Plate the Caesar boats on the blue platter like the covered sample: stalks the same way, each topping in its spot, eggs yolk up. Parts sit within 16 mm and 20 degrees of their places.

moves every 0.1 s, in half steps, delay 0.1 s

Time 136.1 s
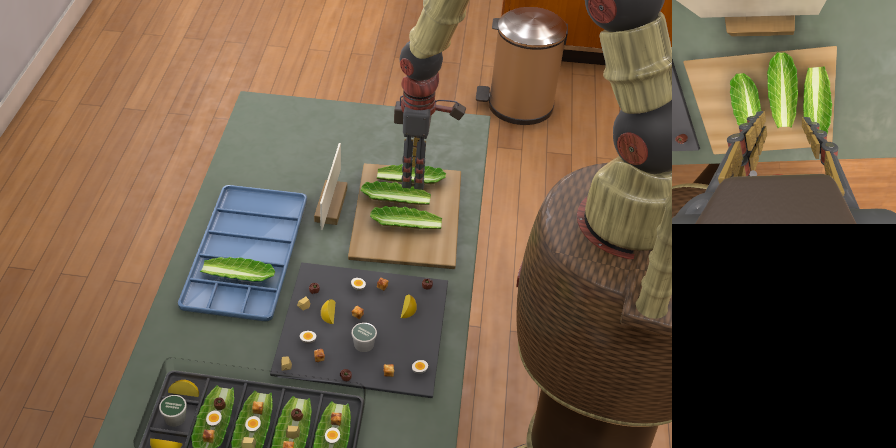C543 R536839652501600500517500598059e567676616

R499500498
hold
R499498496
hold
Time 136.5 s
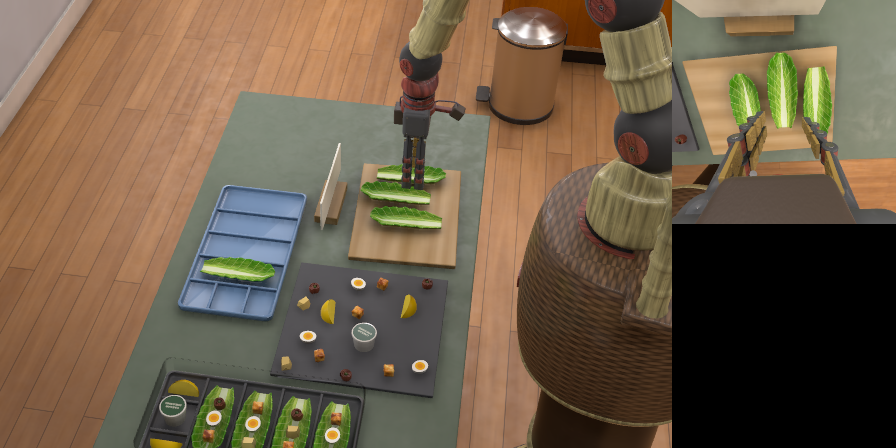C543 R536839652501600500517500598059e567676616

hold
hold
R502520496
R503544495
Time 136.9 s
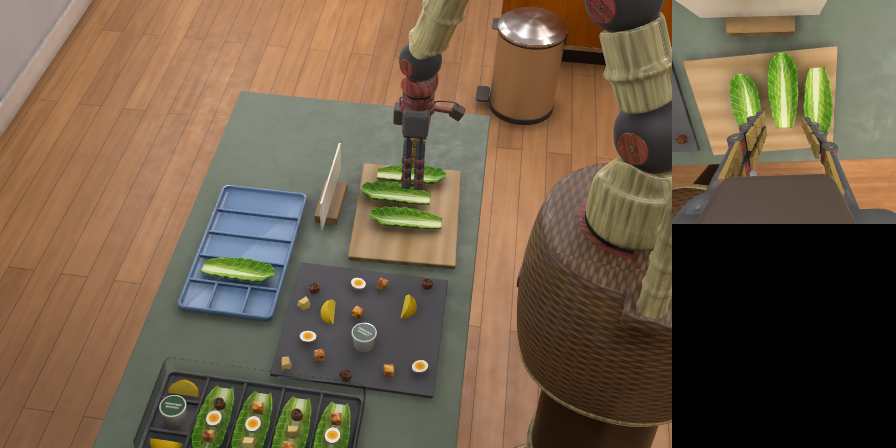C543 R536839652501600500517500598059e567676616

R505550493
R500536497501500502500
R502524499
R503520495
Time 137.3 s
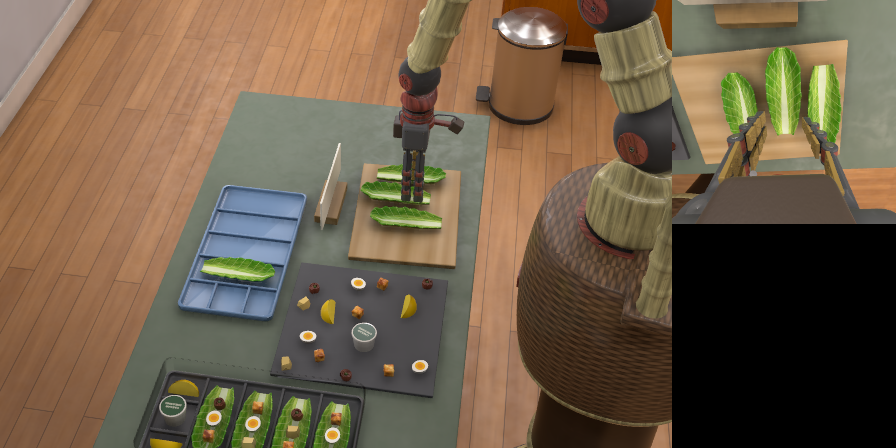C543 R536848652500600500517500598059e564683619

R502514496
R500508497
hold
hold
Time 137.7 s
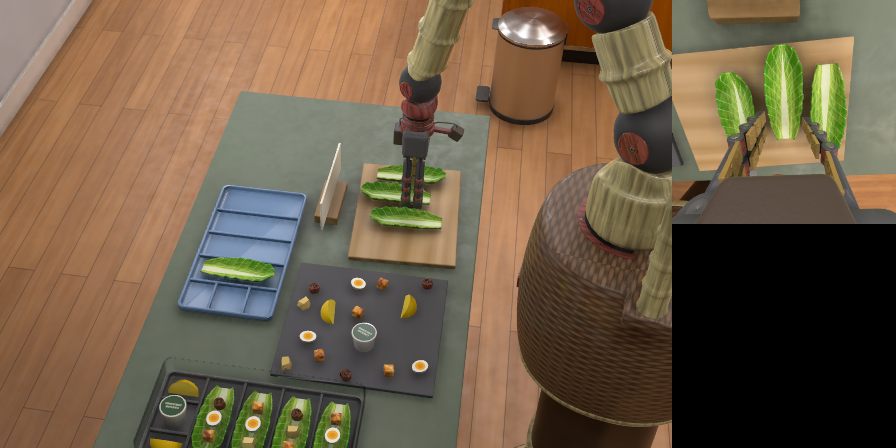C543 R536852651500600500517500598059e563686621

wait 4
R502496496
hold
hold
hold
R500496497500500500486
hold
hold
R503498497
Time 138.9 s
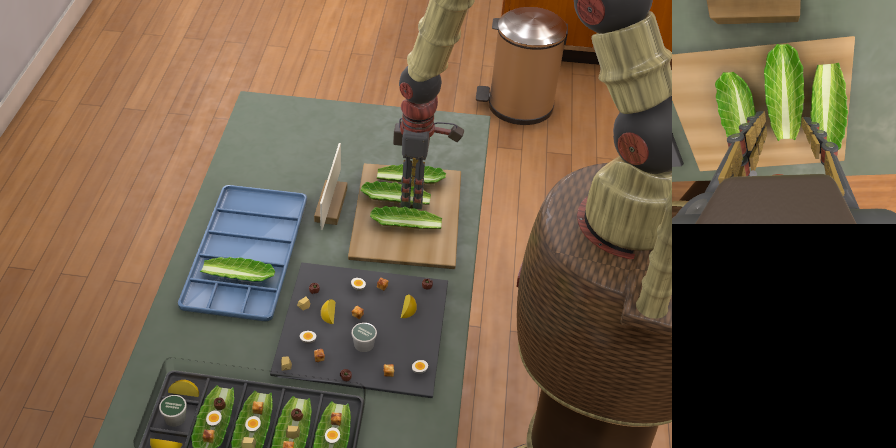C543 R536852651500600500517500598059e563686621

hold
hold
hold
R500496497500500500493
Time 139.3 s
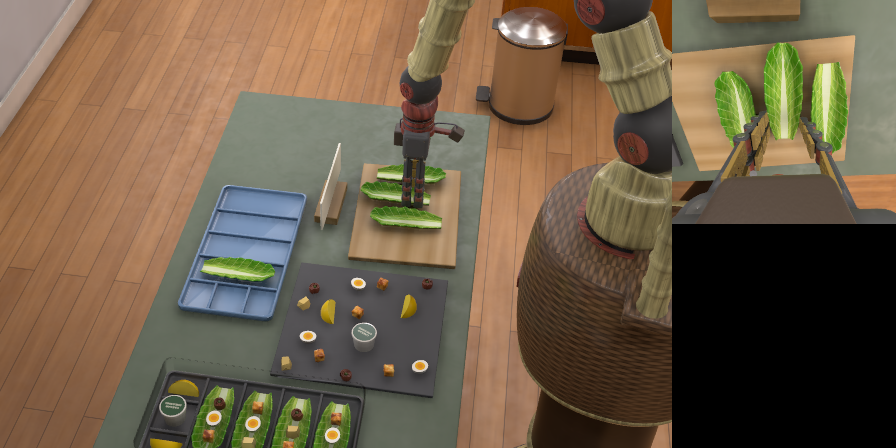C543 R536852651500600500517500598049e563686621

hold
hold
R502486499
R502468499500500500508
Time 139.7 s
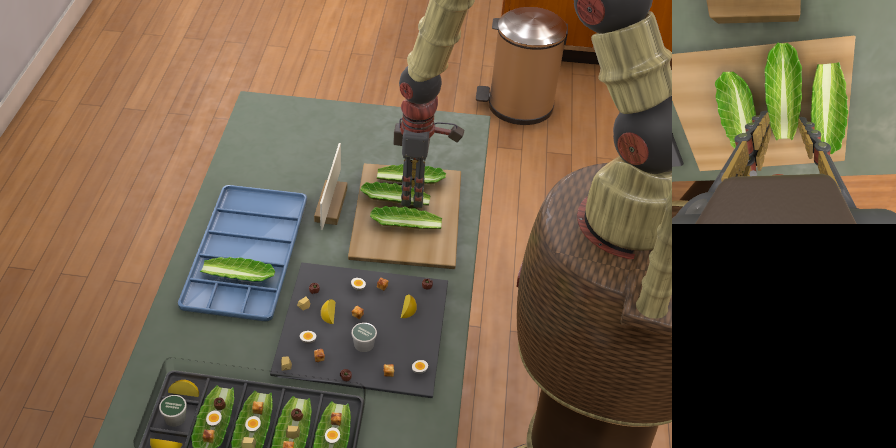C543 R536852651500600500517500598045e563686621

R500448497
R500432497
R496418495500506500500
R486406493500514500500
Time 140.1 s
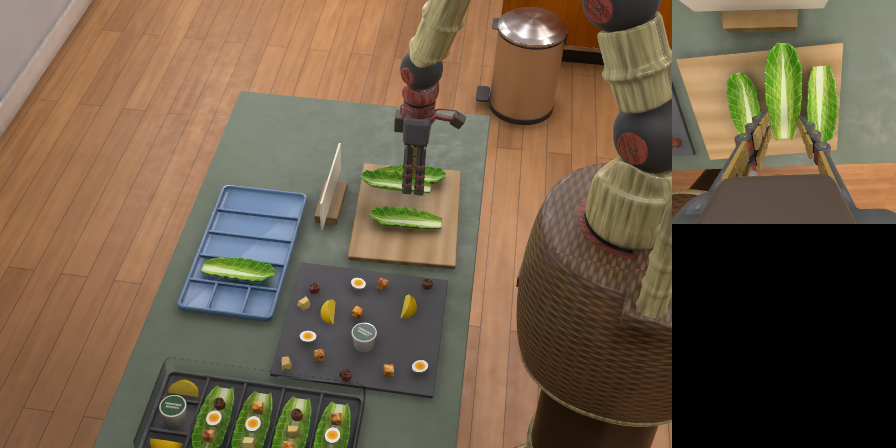C543 R536841651500600500518500598046e565679617

R466408487500530500500
R441420479499552498500
R424446472499566498500
R416472471500574500500
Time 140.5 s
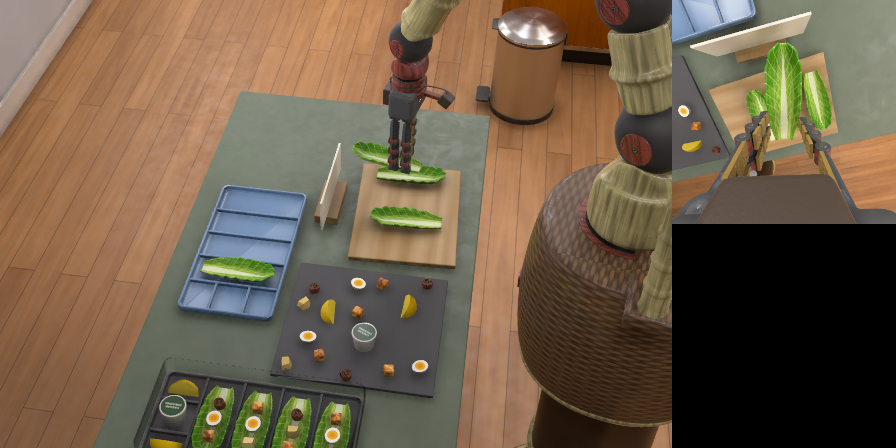C543 R528824648500600501544499590046e568668609

R418494470498576501500
R419498471498576501500
R420498470498576501500
R419496471501576502500
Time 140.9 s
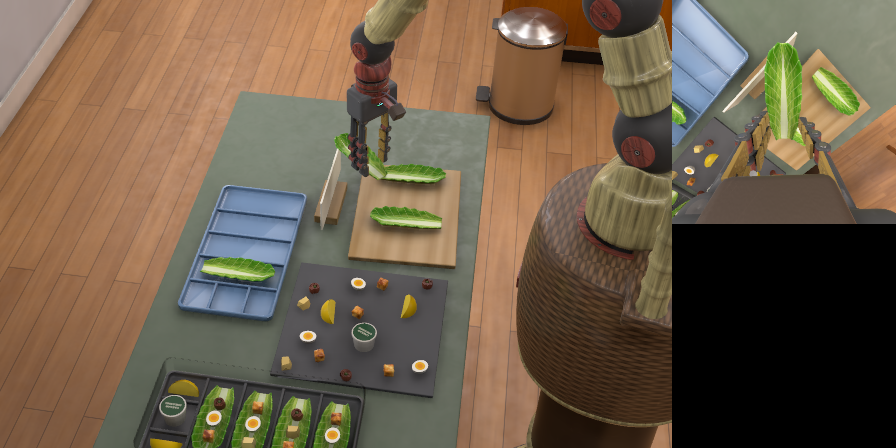C543 R510823643501600500583499555046e560669604

R418496470501576502500
R419498468501576502500
R420498470500576503500
R419498471500576503500
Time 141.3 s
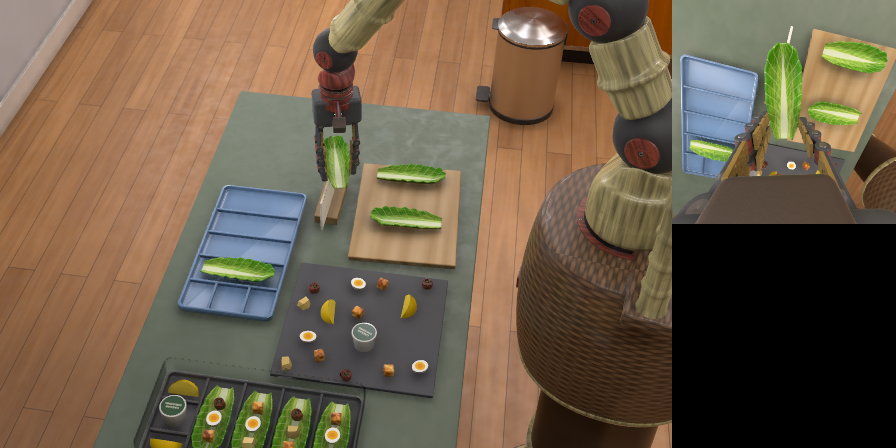C543 R495823637501600501599499511046e551673600

R419496471500576503500
R419496471501576502500
R419496471501576502500
R422498471501576502500
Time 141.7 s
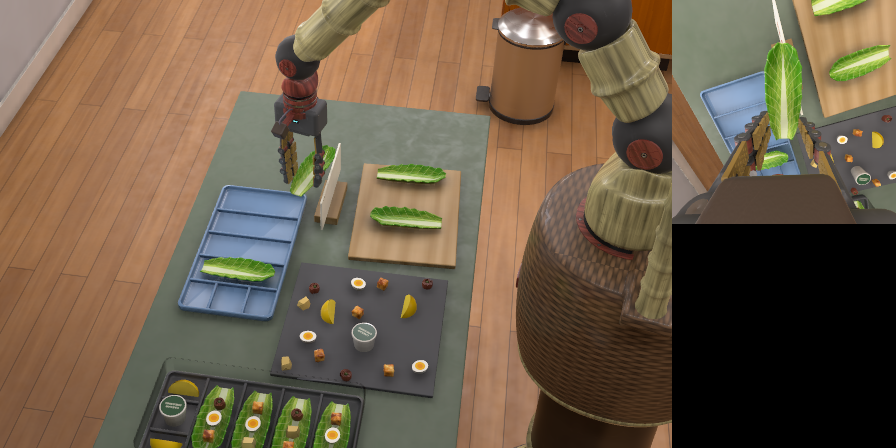C543 R476823631501600501588499452046e543679596

R422498471500574503500
R420496473500574503500
R419508474500576503500
R419532471501576502500
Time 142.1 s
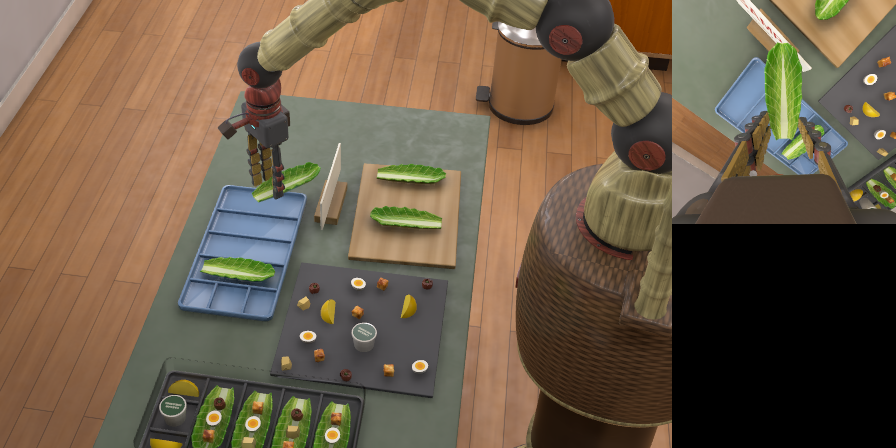C543 R459823625501600501551500414046e535686593

R422560471501576502500
R423580473500574503500
R437586480500562503500
R459580485500542503500
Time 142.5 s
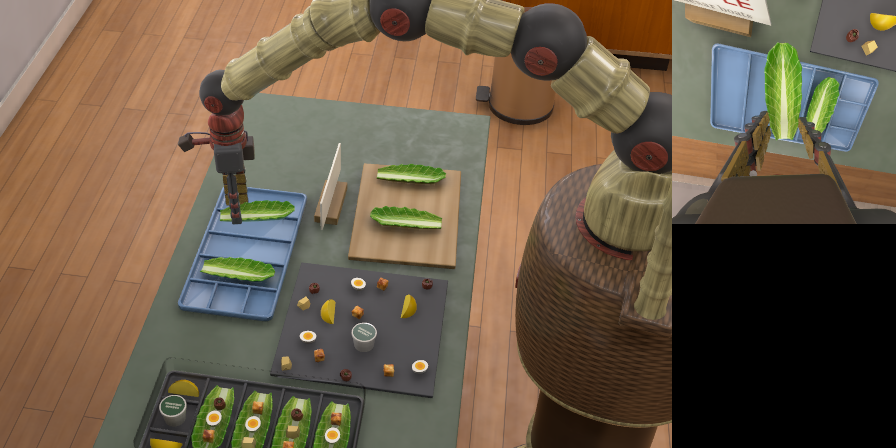C543 R442836620502600500501500400046e524703590

R481560493501524504500
R496542498
R503530500
R504524502
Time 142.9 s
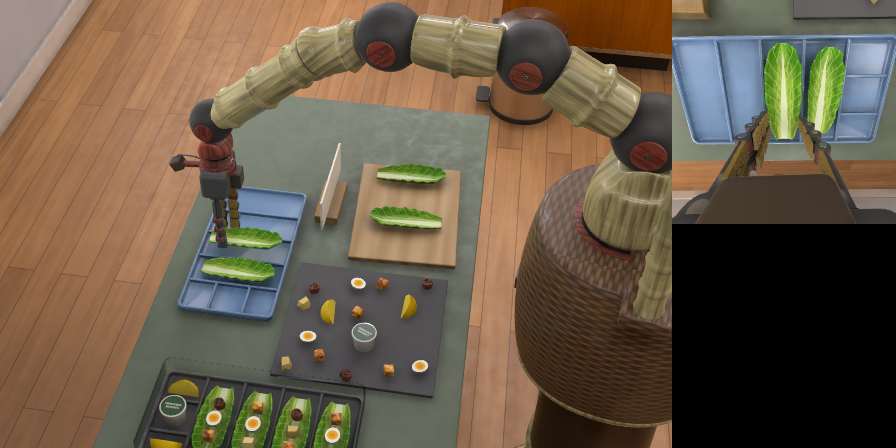C543 R437849618500600500486500401046e519716590

R504518502
R501510502
R501502502
hold
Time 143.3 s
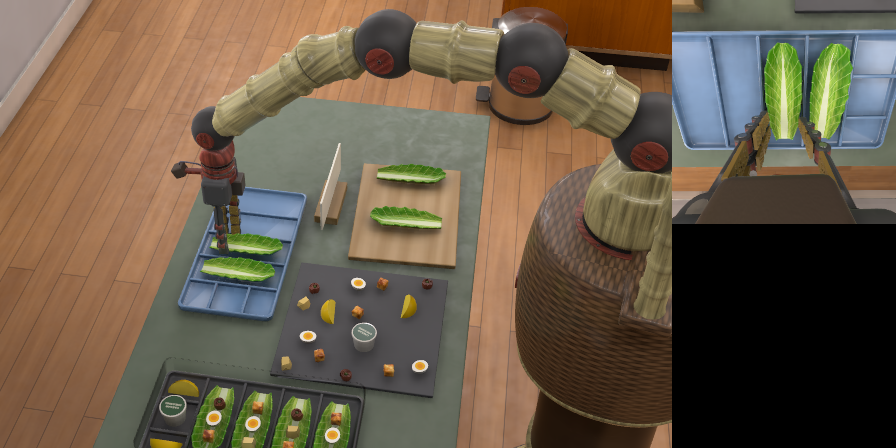C543 R437853618500600500486500401046e518720590

hold
hold
hold
R504498502
R505496503
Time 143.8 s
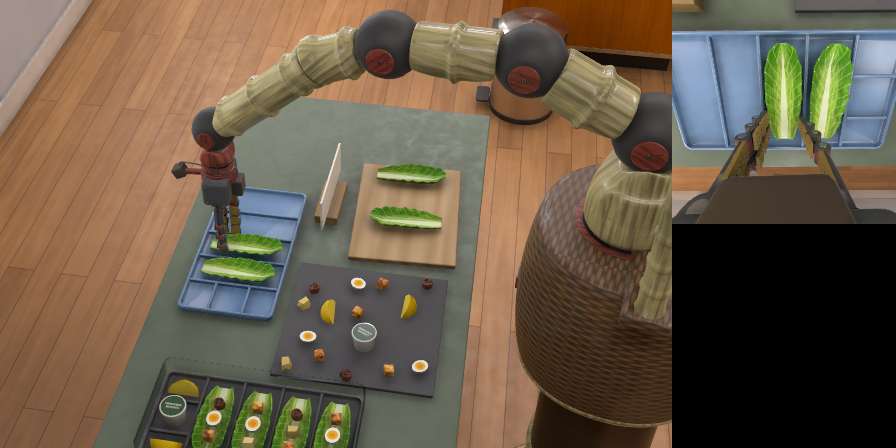C543 R438853618500600500486500401046e518720590

R505496503
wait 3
R503496500500500500510
R503496500500500500508
hold
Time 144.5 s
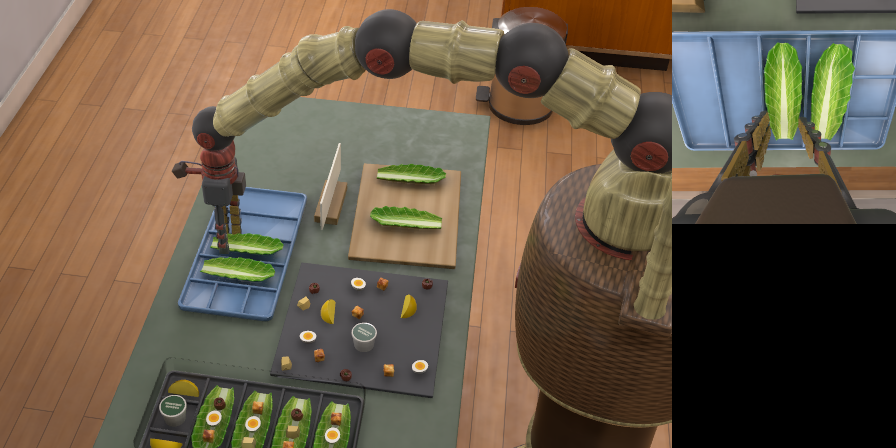C543 R438853618500600500486500401046e518720590

hold
hold
hold
hold
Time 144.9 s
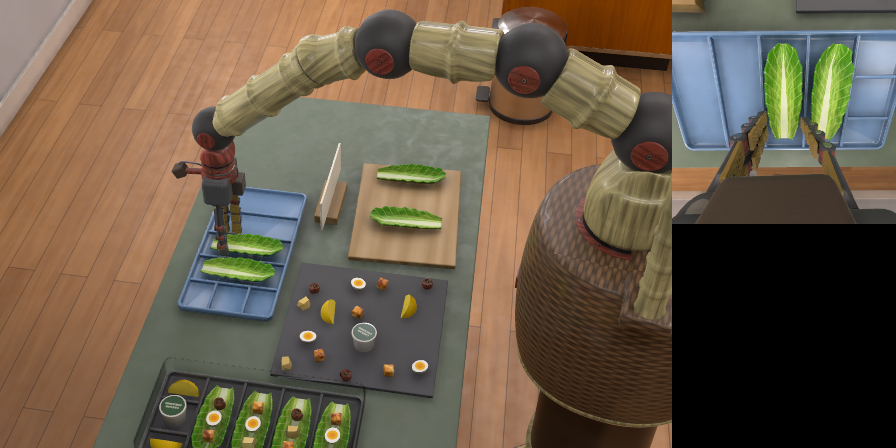C543 R438853618500600500486500401054e518720590

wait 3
R504478502500500500504
R506458501
R515434503
R538422505
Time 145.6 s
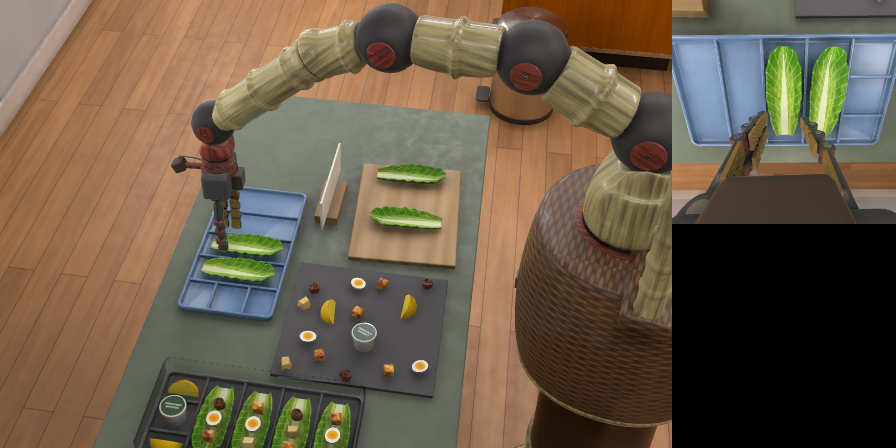C543 R438848619500600501486501401054e519717590

R569408511
R598406515
R616426518
R622454518
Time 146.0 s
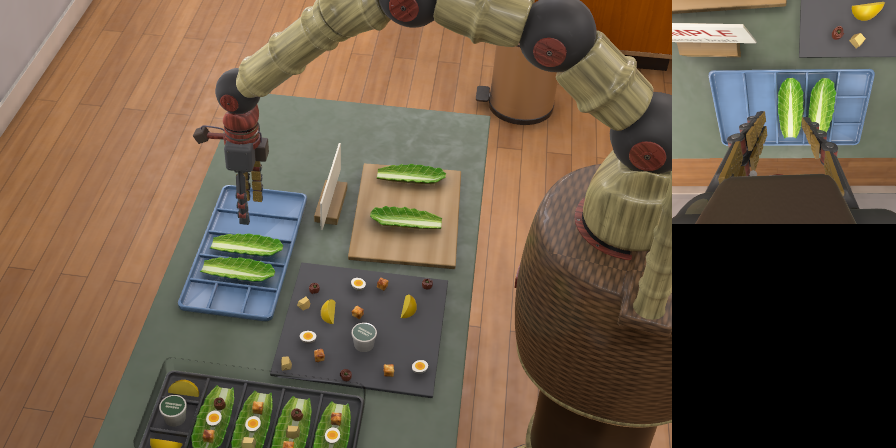C543 R453831621499600501486501401058e528696590

R622480518
R619492518
R621498517
R622498516
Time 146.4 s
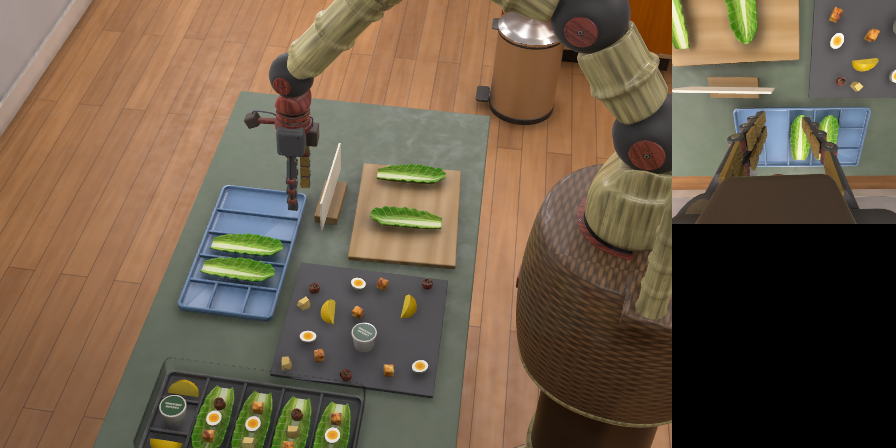C543 R477827624499600501486500401058e540681592

R623496517
R623496517
R621496517
R621498517500498497500
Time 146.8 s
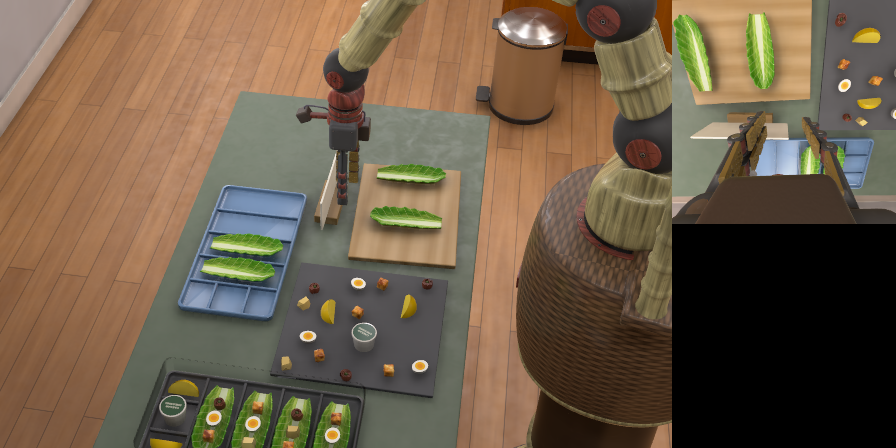C543 R502827627499600500486500401058e552672595

R618498517
R618500517
R616518515
R611538514
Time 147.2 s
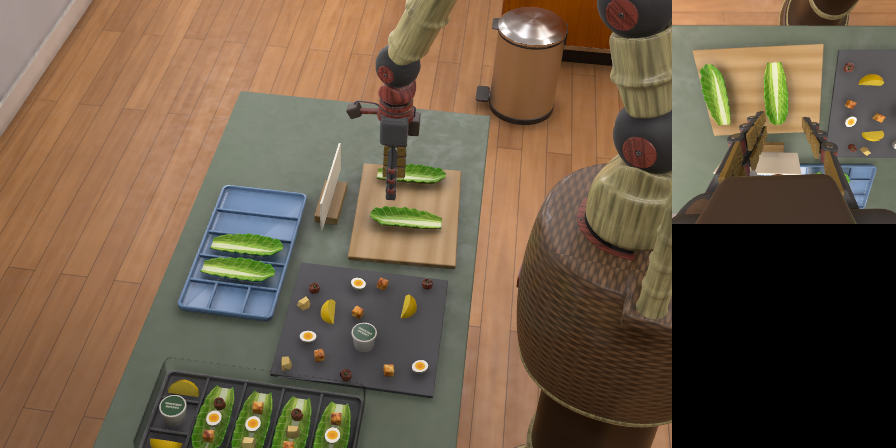C543 R526827631500600500487500401058e564666599

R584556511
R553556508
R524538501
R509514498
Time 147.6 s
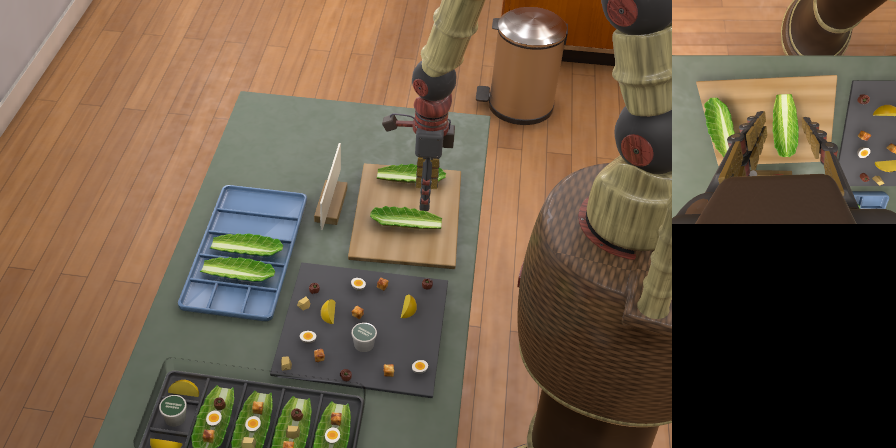C543 R541838633500600500487500401058e568671606

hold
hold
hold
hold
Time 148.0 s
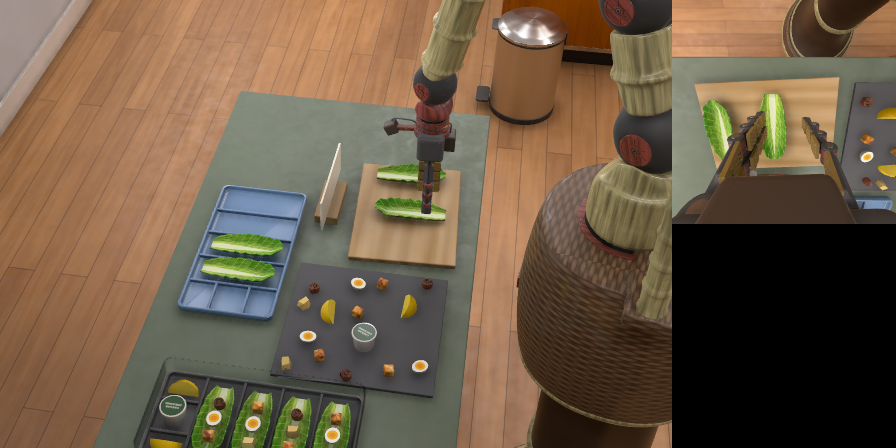C543 R541839633500600500487500401058e567672607

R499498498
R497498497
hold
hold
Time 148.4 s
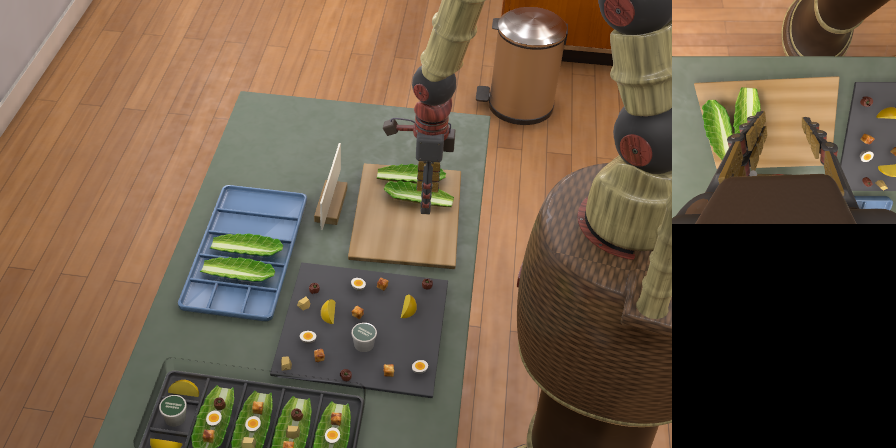C543 R541839633501600500487500401058e567672607

hold
R514506533500508500500
R527514566500514500500
R533520587498518501500
R531520584501518502500
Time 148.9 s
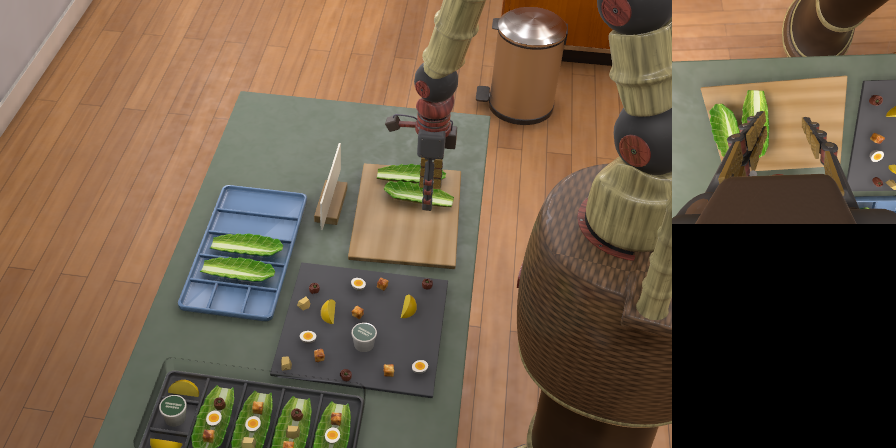C543 R543841639501600500482500402058e568674611

R522530552
R510538515
R501536494
R498524494
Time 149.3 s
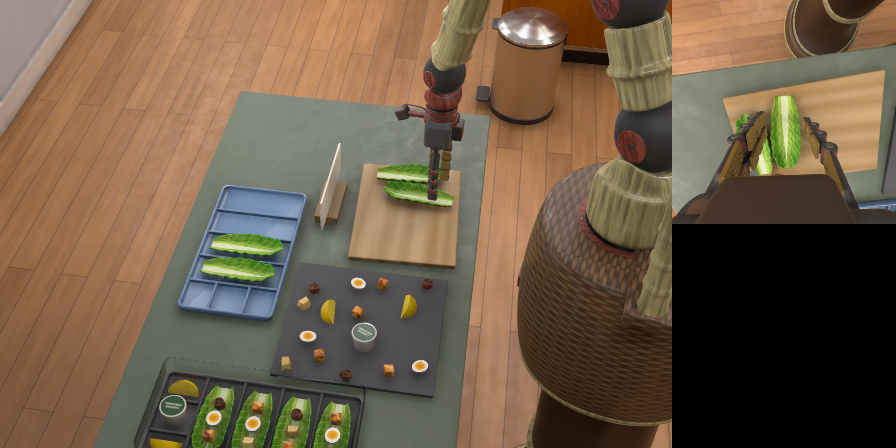C543 R547847651500600500474500403058e570681620

R500514497
R504508499
hold
hold
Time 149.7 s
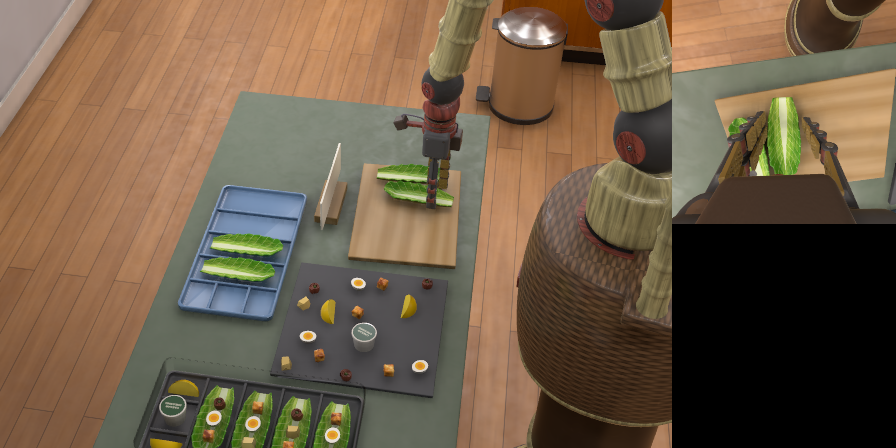C543 R547852651500600500475500403058e569684622

hold
R499498496
hold
hold
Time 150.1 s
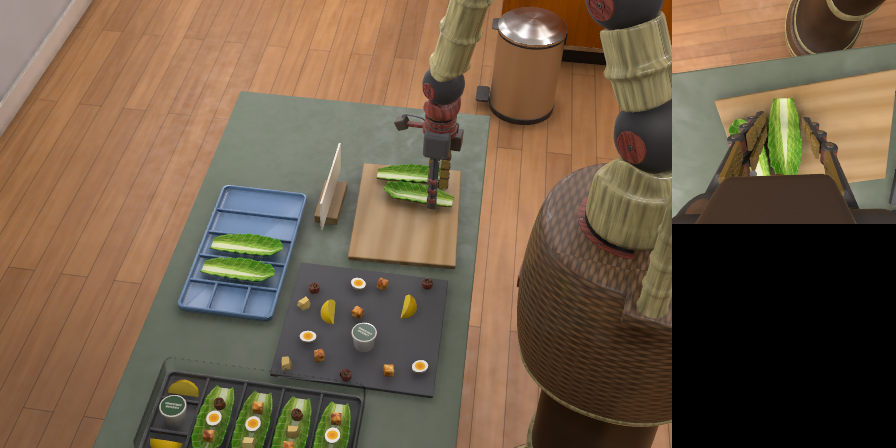C543 R547852651500600501475501403058e569685622

hold
hold
R502496496
hold
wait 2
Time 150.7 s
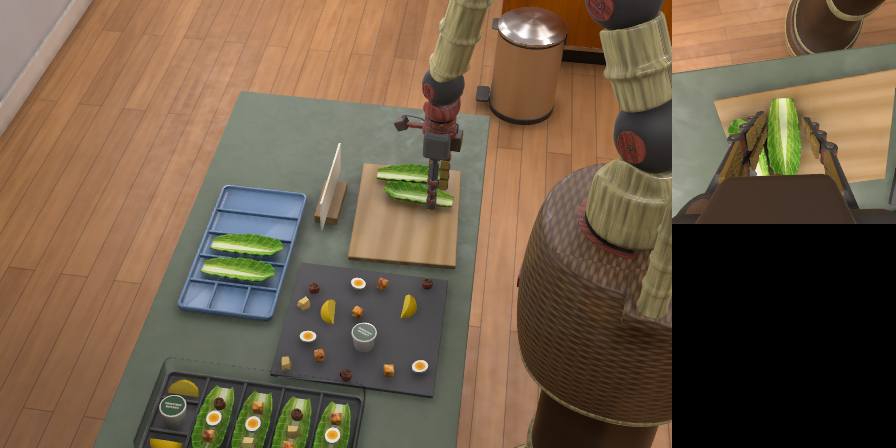C543 R547852650500600501475501403058e569685622

R502498499500502500486
hold
R500496497500500500500
hold
hold
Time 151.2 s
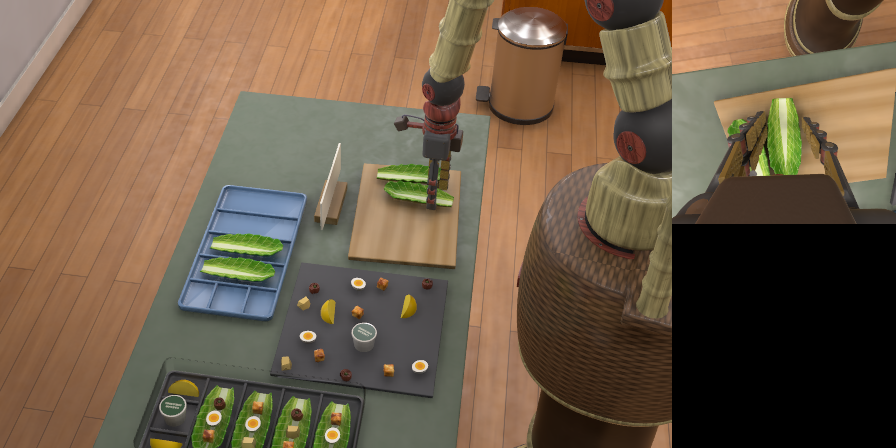C543 R547852650500600500474500403057e569685622

hold
hold
hold
R502488499
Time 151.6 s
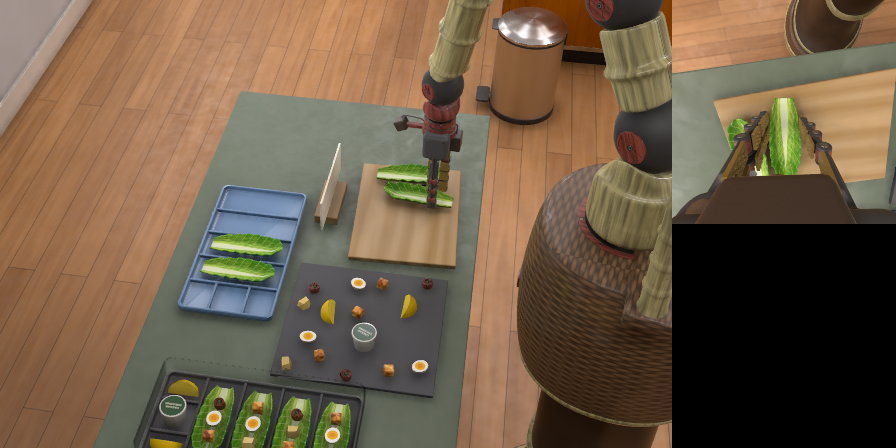C543 R547852650500600500474500403048e569685622

R502470499
R495448497500494500495
R485430494500486500500
R462416492500468500500
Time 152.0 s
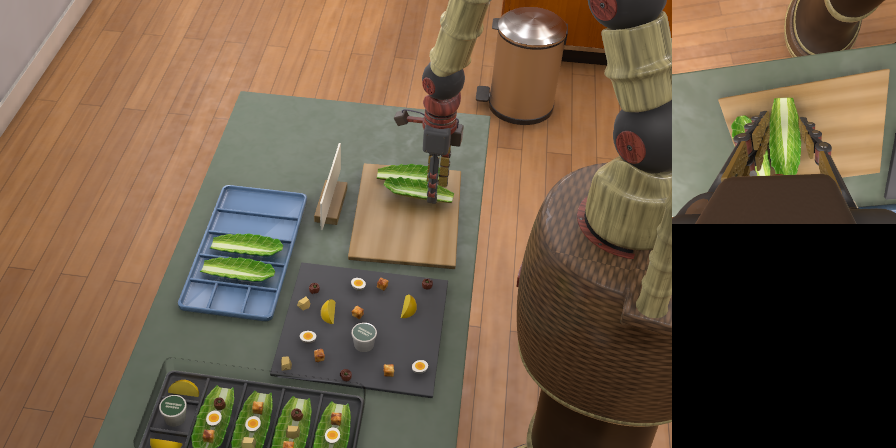C543 R547847650500600501476501403047e570680619

R439408489499448498500
R419410487499432498500
R410422486497424500500
R409444487498420501500
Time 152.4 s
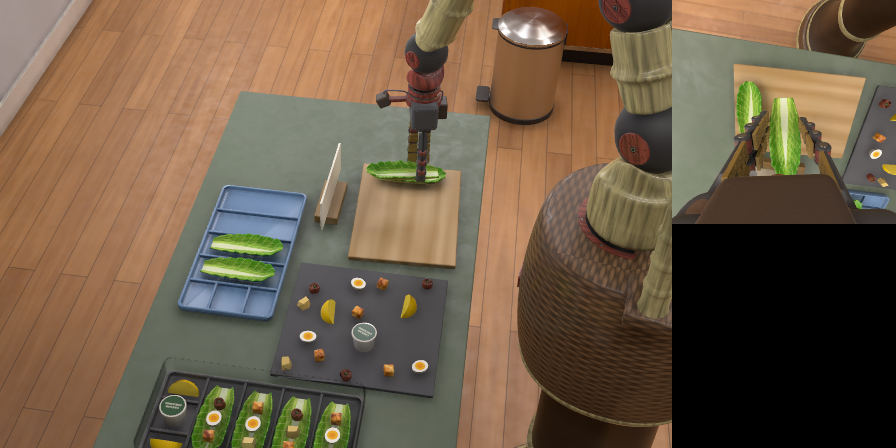C543 R536830649501600501508501400047e570669610

R410470486498420501500
R412492485498422501500
R412498485498422501500
R410498486498422501500
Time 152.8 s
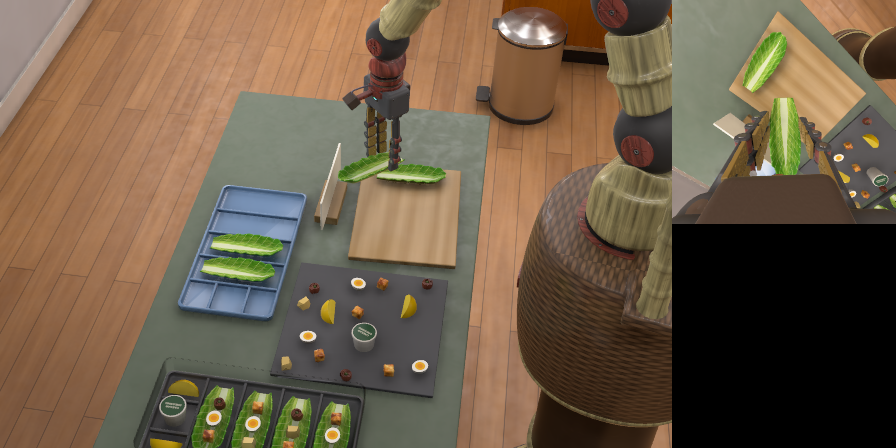C543 R517823646501600500560500420047e563669605

R412498485498422501500
R412496485500422503500
R412498485500422503500
R412496485500422503500
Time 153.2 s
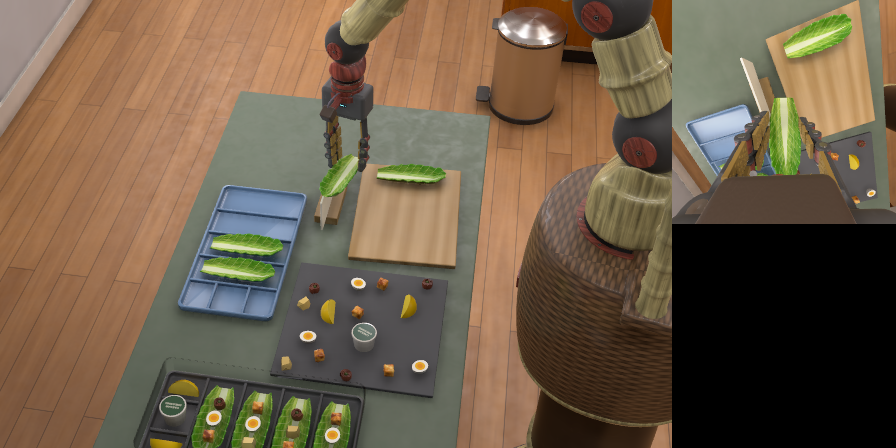C543 R501823644501600500590499457047e554674603

R413498486500422500500
R412496488501424502500
R413498486500424503500
R413496486500422503500
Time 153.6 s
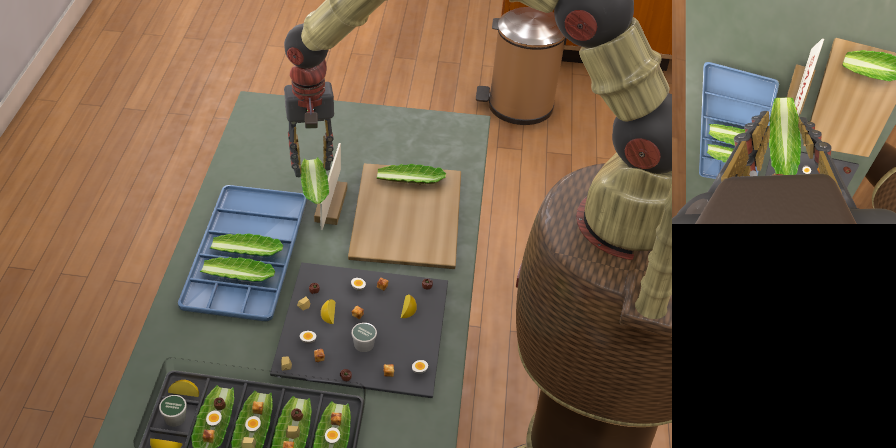C543 R480823641501600500598499518047e544681601

R413496486498422501500
R412508488500422503500
R413534486500422503500
R416562487500424503500
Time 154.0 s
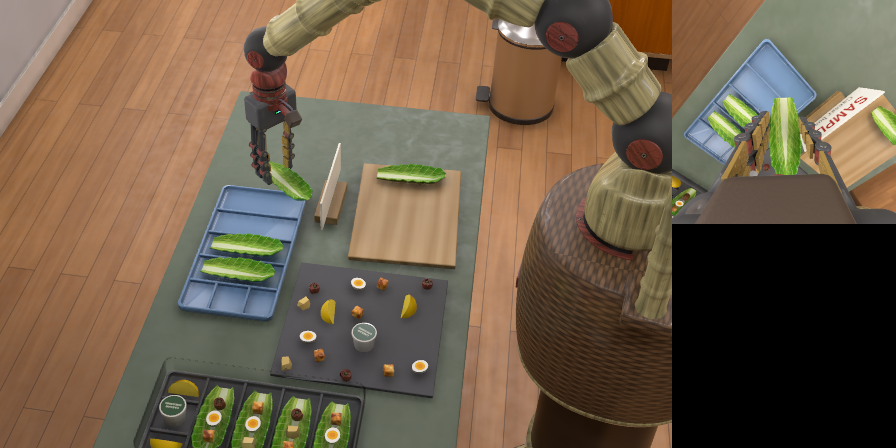C543 R461823638501600500574499567047e535690599

R417582488501426502500
R430586491500436503500
R452578493500456503500
R476560496501476504500
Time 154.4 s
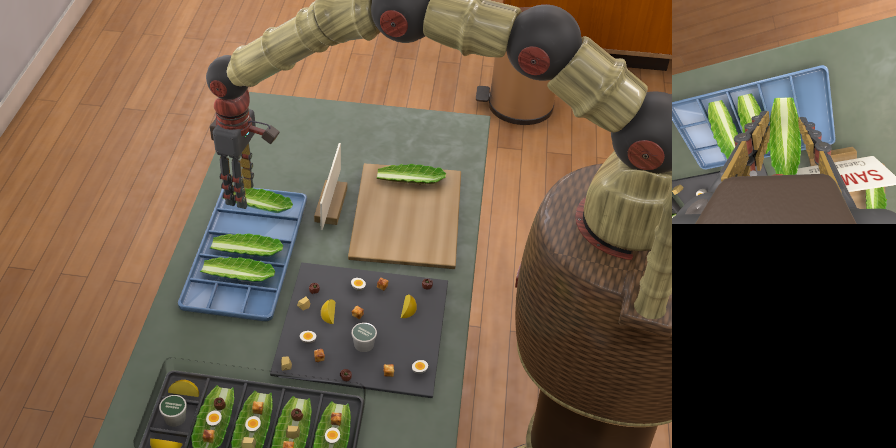C543 R444839636502600500531500595047e524712599

R496544498501490504500
R504532499
R506524501
R504518502
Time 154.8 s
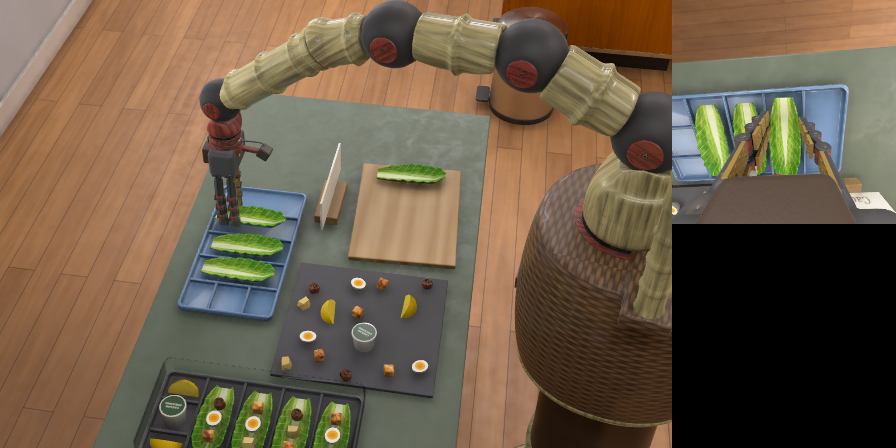C543 R440850635500600500520500598047e521722599

R501510502
R503506500
hold
hold
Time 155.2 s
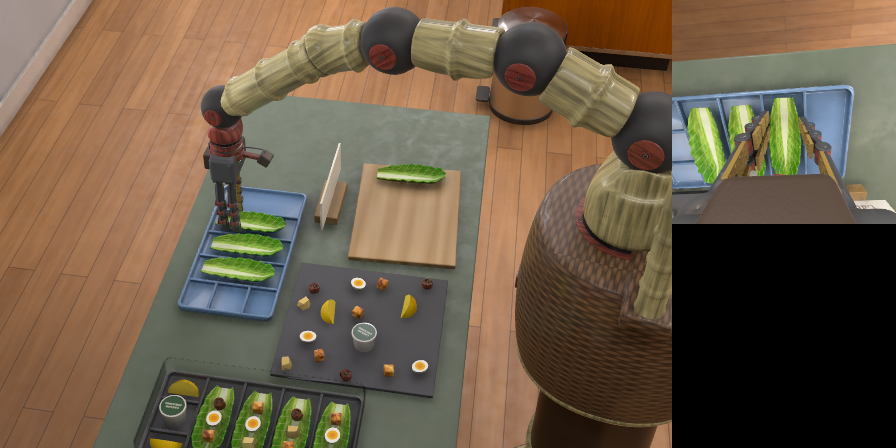C543 R440853635500600500520500598047e521725599

hold
hold
hold
hold
R507494502
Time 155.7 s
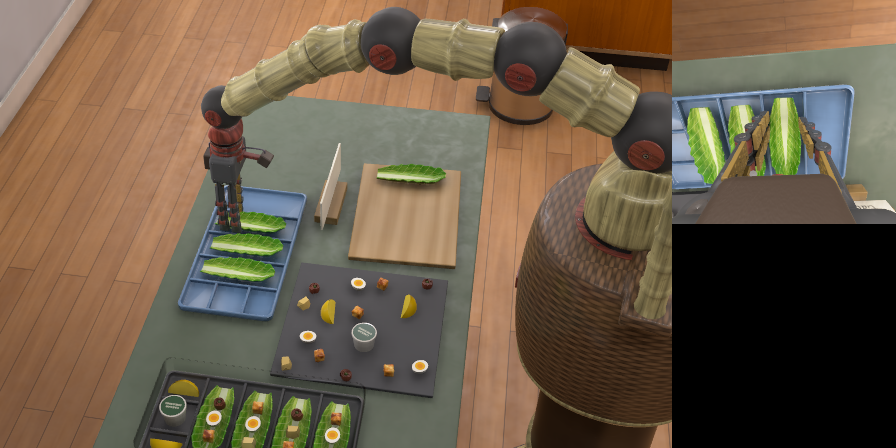C543 R440853635500600500520500598047e521725599

hold
hold
Re487518503
hold
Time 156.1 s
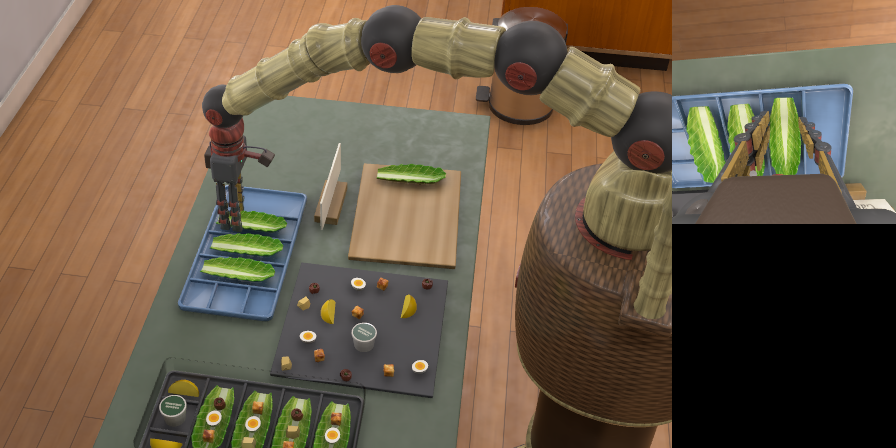C543 R441853636500600500520500598047e521724599

R503496500500500500510
R503496500500500500508
R503496500
hold
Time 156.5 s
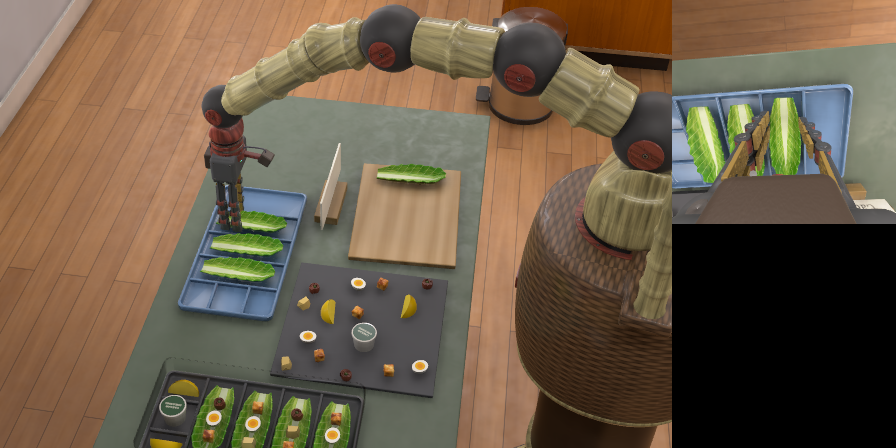C543 R441853636500600500520500598047e521724600

hold
hold
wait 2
R503476500500500500504
R506456501
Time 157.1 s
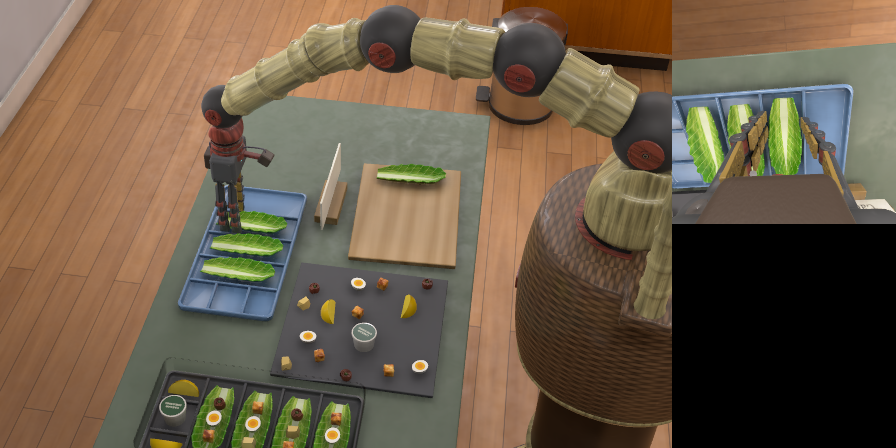C543 R441853636500600500520500598055e521724600

R515434506
R536424512
R564408527500498500500
R592404538
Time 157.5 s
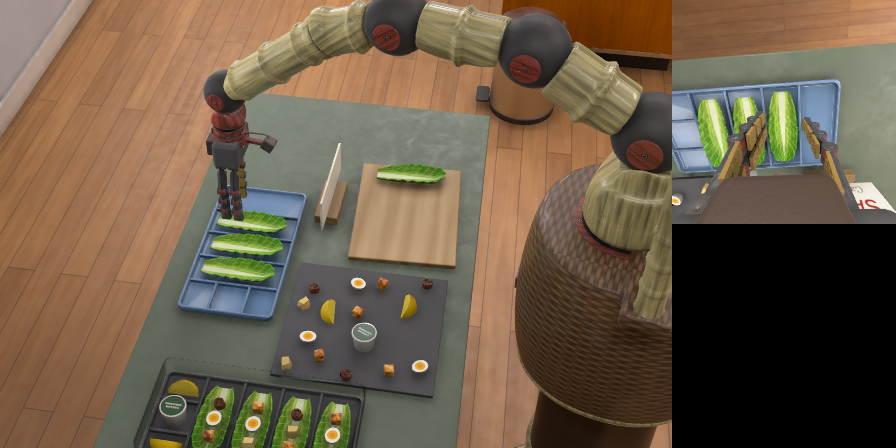C543 R443845636500600500520500598059e524713600

R609424547500498500500
R612452547499498498500
R615480548
R612492547500498497500
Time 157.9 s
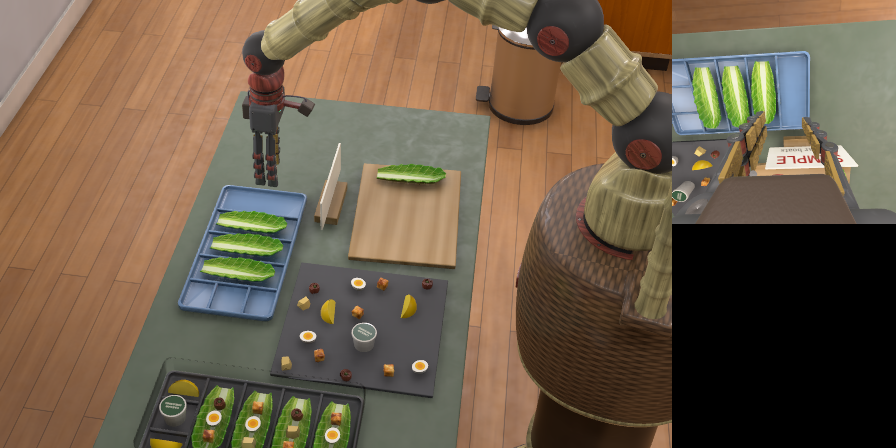C543 R464827645499600501519500598059e536692603

R612498547500498497500
R612496544
R614496546499498498500
R615496545500496500500
